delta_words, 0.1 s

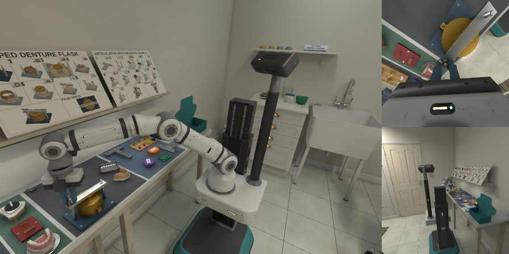R -414 533 514, 0 100 0, 98 0 21, 17. Base. Camera 645, 2 40 92, 100 -4 0

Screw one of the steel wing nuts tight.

R left 1 near 1 cw 2 close 17
